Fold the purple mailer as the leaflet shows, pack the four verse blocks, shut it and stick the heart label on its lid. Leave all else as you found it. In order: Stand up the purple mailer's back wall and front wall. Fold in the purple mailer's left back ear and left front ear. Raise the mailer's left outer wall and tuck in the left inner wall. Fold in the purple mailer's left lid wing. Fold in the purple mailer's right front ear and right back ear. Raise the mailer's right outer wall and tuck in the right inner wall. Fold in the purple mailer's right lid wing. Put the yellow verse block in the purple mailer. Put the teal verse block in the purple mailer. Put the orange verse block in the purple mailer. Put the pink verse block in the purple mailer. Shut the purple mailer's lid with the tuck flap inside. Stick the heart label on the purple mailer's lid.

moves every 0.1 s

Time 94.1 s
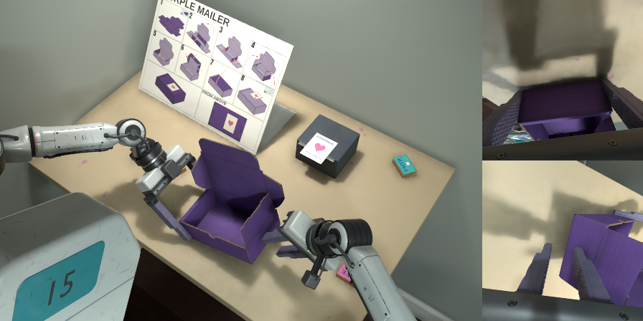C552 R511752393456580540429441540035e559696293 L472765418558571461555500583120e367699415

R486507507495501492504e489482522 L507497494500500499500
R489512505493501490500
R489513504492501489500
R490514503491501488500
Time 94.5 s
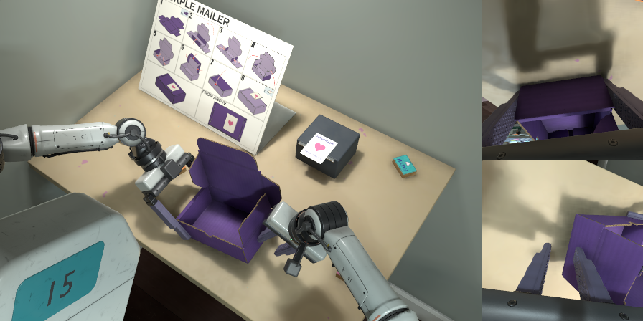C552 R509754394470590533423457547037e554689301 L472765419557573462555500583121e367698415

R492512503490501487496
R491510504490501486500
R490509504490501486500
R490511504491501487500
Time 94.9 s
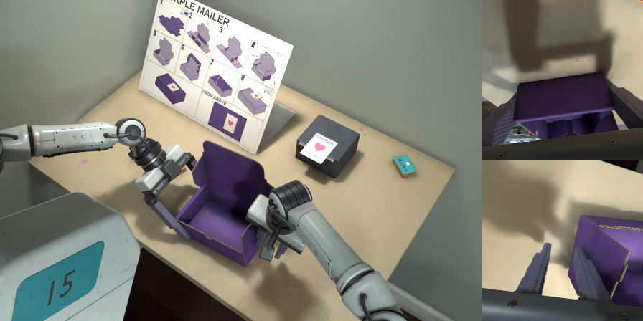C552 R509758394493598518417484554036e544681314 L472765419557573462555500583121e367698415

R490513505492501489500
R491515504494500492500
R491516504496500495500
R493517503498500498500
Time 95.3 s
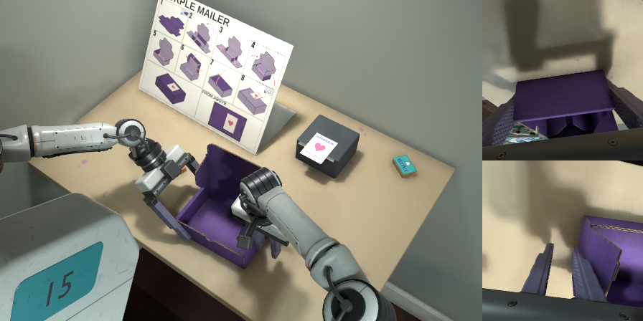C552 R509760394509599508417503556029e536679323 L472765418558573462555500584120e367698415

R493516502499499500489e494502507
R495513501
R500506498499500500492
R502504497
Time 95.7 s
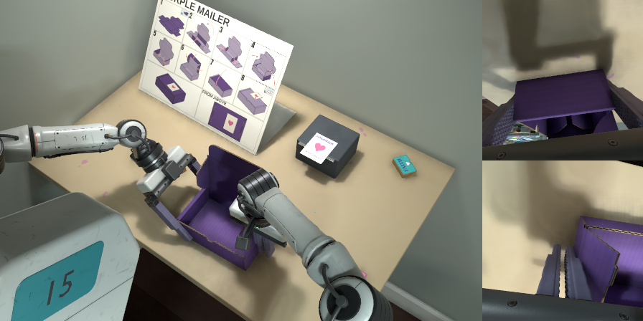C552 R508763394508599507417503556006e535679323 L473765417558572462555500583120e367698415

R504500498
R502498499
R500497500
hold
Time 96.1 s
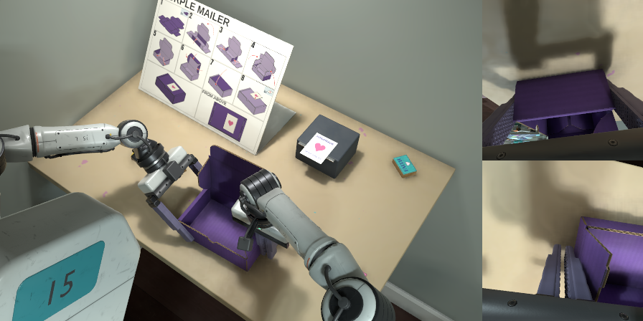C552 R509762393508599507417503556007e535678323 L474765417559571461555500583120e367698415

R500498501
hold
hold
hold
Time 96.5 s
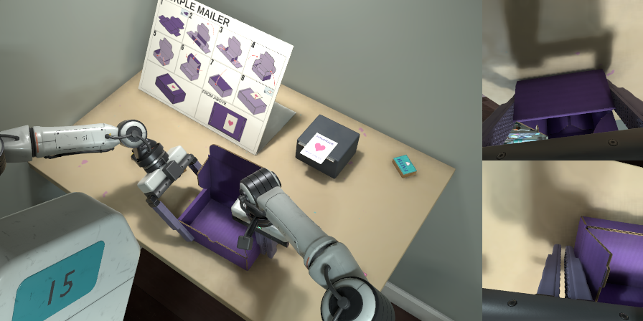C552 R509761393508599507417503556007e535678323 L474764417559571461555500583120e367699415

R501492500504499505500 L500501500501500501500
R502484500508499511505 L500501499502500503500
R503480499509499513500 L501501499502500504500
R502480499508498513511 L500501500502500503500
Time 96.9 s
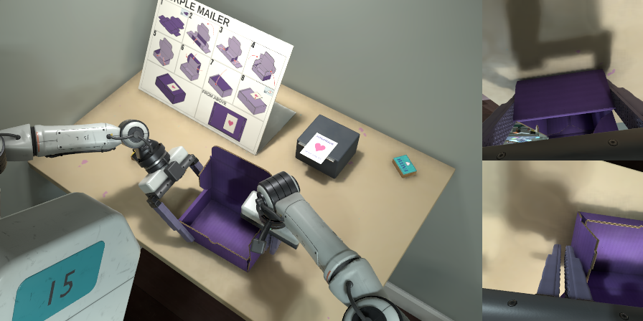C552 R510756393496599516417487554007e543679314 L474765417557573462555500583120e368697415

R500480500508498514500 L499502501
R500482499509498514519
R500484500508498512500
R498487501507499511512
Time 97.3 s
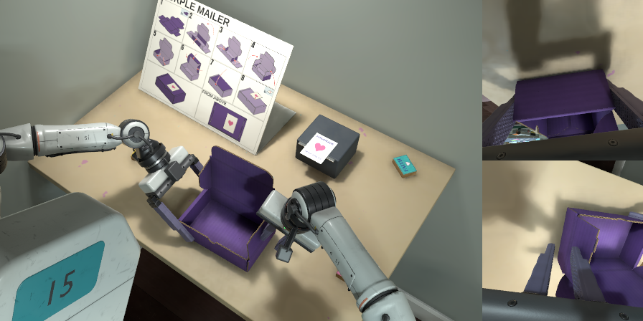C552 R510748393476593528420465548026e551684303 L474765417556574463555500583120e368697415

R495495503504500507500
R493502505
R489507508e495498510 L500501500
R488511508e494498511
